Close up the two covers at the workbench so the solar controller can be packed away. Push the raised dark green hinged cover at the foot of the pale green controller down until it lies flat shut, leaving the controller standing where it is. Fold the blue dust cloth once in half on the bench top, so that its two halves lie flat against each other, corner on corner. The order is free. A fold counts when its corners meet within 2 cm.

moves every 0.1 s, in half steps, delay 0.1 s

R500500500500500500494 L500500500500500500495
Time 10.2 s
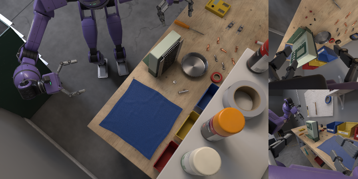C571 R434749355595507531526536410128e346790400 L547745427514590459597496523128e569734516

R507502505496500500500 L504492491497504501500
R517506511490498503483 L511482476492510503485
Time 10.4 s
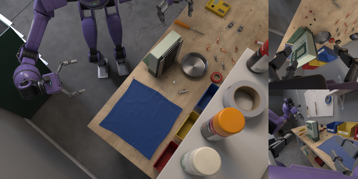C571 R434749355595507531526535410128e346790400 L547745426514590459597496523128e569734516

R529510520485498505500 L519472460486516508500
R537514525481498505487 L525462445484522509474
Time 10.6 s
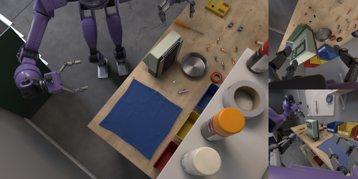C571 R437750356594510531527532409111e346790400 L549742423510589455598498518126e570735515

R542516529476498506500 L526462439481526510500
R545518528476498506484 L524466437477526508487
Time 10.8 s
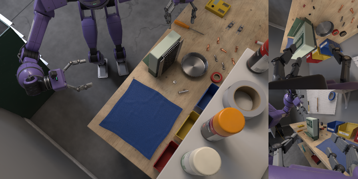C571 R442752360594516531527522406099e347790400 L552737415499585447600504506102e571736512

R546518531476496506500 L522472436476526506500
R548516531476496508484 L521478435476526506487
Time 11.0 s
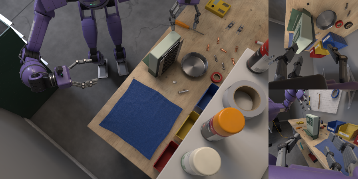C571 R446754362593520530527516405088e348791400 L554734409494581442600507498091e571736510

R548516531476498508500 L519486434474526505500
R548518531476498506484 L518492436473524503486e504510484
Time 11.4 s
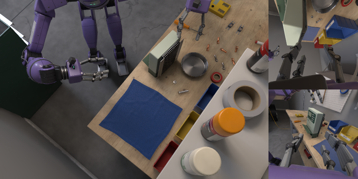C571 R457758370591530528529500404064e351791398 L559731395478569431597508477070e573738506

R552518531474498505500 L511506433474526501500
R552518533476498506482 L510510435475526499485
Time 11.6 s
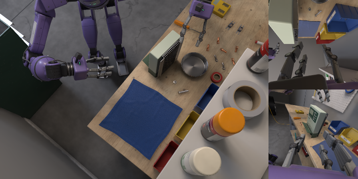C571 R463759373590535526531491405051e353790396 L560732388471563428594506467059e573740503

R554516533477496504500e530502488 L508514439475526497500
R554518533477496504482e535504488 L506516440476524495486
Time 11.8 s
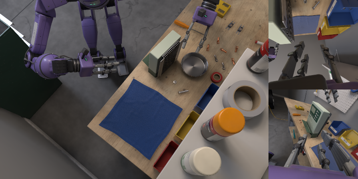C571 R471762378589540523532481407039e358790394 L561733379462555425589500455047e575741498

R555518534476498506500e534500485 L504518439476524495500
R555518534474498505481 L501520441477526493489
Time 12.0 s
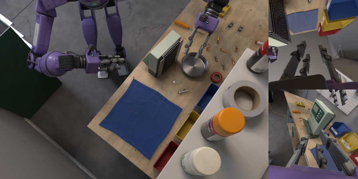C571 R477764381588544520534474410026e362790392 L561735372456549425585495447037e575742493

R555518536475496503500 L500522444478526491500
R555518536477496504482 L499522446479526492497
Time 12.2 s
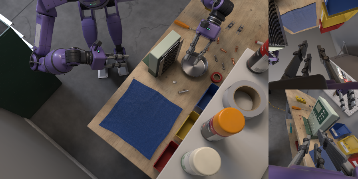C571 R482765384587546517535467412012e364790391 L562737367451545425580489441028e576742491

R557518535476498506500 L498522450479526492500
R559518536474498505500 L495520451480526490500
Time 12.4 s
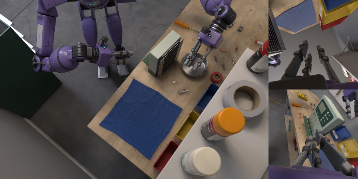C571 R488768388586549514537460416000e368790390 L562739361445541427573482434026e576742485

R559520536475496503500 L496518455481528488500
R557520537475496503500 L495514457482526487500
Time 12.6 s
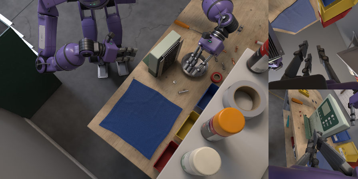C571 R496770393584553509539451422000e377788387 L561742355437538432563472427026e576742475

R557518537475498503500 L494512459482526485500
R558518537475498503500 L495508464484526485500
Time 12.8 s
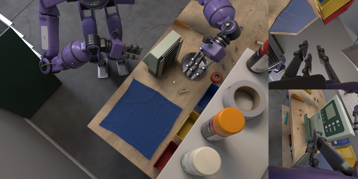C571 R501772396584554506541446426000e380788386 L561743352434537435556466424026e576742471

R559520536475498503500 L496502466487526484500
R559520536477498504500 L496498471487526482500
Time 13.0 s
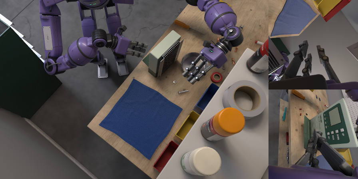C571 R509774401583556500542438434000e390787385 L560744347428537441542457420026e574744458

R552518533480498503500 L494496476489524485500
R539514526482498502500 L494494483492518488500
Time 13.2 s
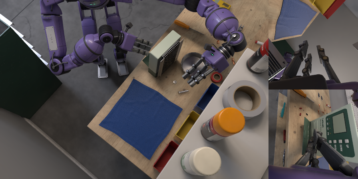C571 R514776404582557497543435438000e394787385 L560743345426539446534452419026e573744454

R524508516489498500500 L495496490495510492500
L498496495
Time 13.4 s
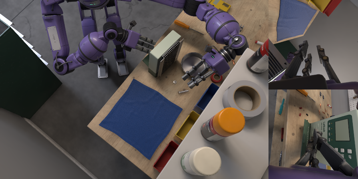C571 R518777407582557494544431443000e399786385 L559743343424540449527448419026e572744448

R499502502
hold
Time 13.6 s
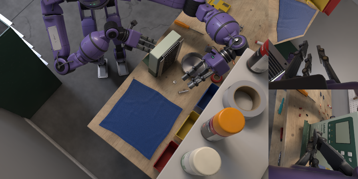C571 R519778407582557494544431443000e401786385 L559743343424541450526448419026e571744446

hold
hold
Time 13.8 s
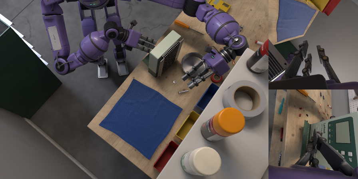C571 R519778407582557494544431443000e400786386 L559743342424541449526448419026e571744446

hold
hold
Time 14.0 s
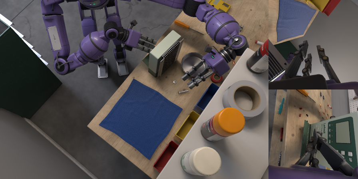C571 R519778407582557494544431443000e400786386 L559743343424541449526448419026e571744446

hold
hold
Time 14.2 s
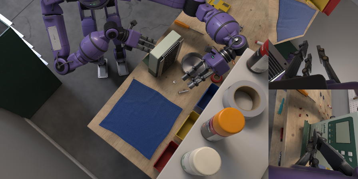C571 R519778407582557494544431443000e400786386 L559743343424541449526448419026e571744446

hold
hold
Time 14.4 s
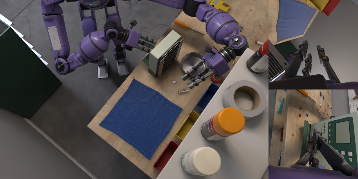C571 R519778407582557494544431443000e400786386 L559743343424541449526448419026e571744446

hold
hold
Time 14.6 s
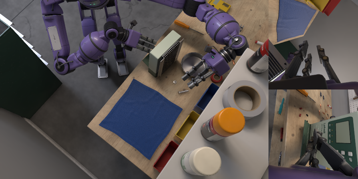C571 R519778407582557494544431443000e400786386 L559743343424541449526448419026e571744446

hold
hold
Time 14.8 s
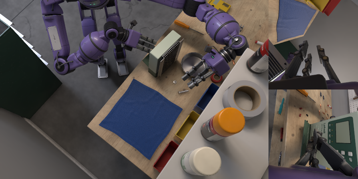C571 R519778407582557494544431443000e400786386 L559743343424541449526448419026e571744446

hold
hold
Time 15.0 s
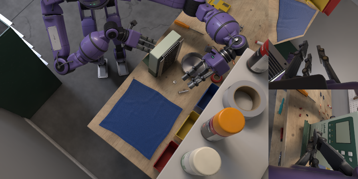C571 R519778407582557494544431443000e400786386 L559743343424541449526448419026e571744446

hold
hold
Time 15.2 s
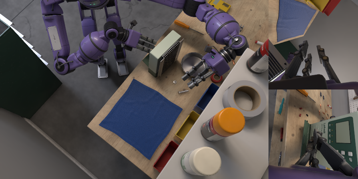C571 R519778407582557494544431443000e400786386 L559743343424541449526448419026e571744446

hold
hold
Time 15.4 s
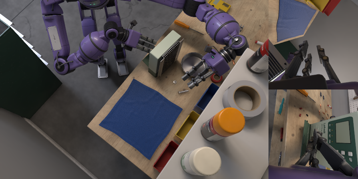C571 R519778407582557494544431443000e400786386 L559743343424541449526448419026e571744446

hold
hold
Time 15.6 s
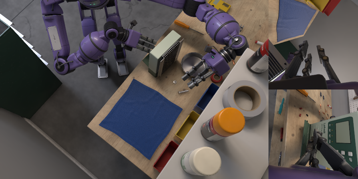C571 R519778407582557494544431443000e400786386 L559743343424541449526448419026e571744446

hold
hold
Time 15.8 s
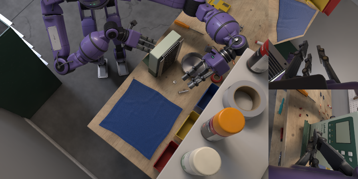C571 R519778407582557494544431443000e400786386 L559743343424541449526448419026e571744446

hold
hold
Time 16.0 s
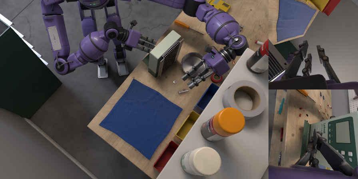C571 R519778407582557494544431443000e400786386 L559743343424541449526448419026e571744446

hold
hold
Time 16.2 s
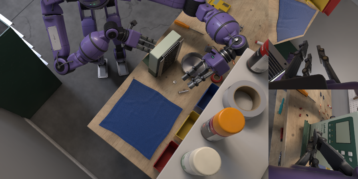C571 R519778407582557494544431443000e400786386 L559743343424541449526448419026e571744446

hold
hold
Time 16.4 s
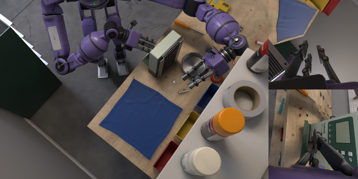C571 R519778407582557494544431443000e400786386 L559743343424541449526448419026e571744446

hold
hold
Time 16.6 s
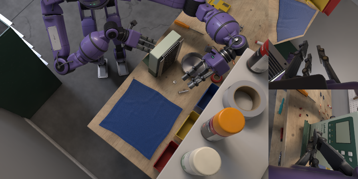C571 R519778407582557494544431443000e400786386 L559743343424541449526448419026e571744446

hold
hold
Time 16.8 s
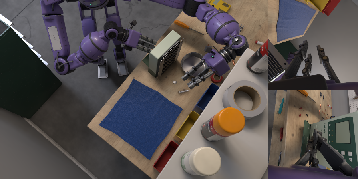C571 R519778407582557494544431443000e400786386 L559743343424541449526448419026e571744446

hold
hold
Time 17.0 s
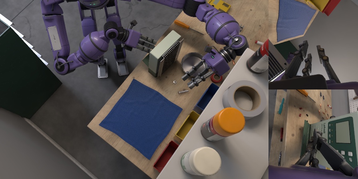C571 R519778407582557494544431443000e400786386 L559743343424541449526448419026e571744446

hold
hold
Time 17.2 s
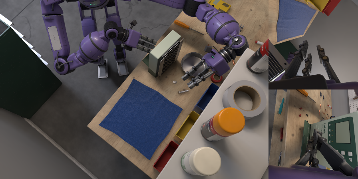C571 R519778407582557494544431443000e400786386 L559743343424541449526448419026e571744446

hold
hold
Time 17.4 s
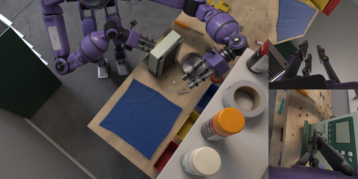C571 R519778407582557494544431443000e400786386 L559743343424541449526448419026e571744446

hold
hold
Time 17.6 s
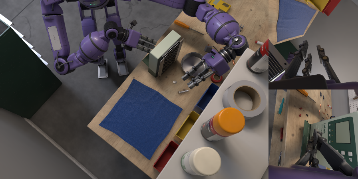C571 R519778407582557494544431443000e400786386 L559743343424541449526448419026e571744446

hold
hold
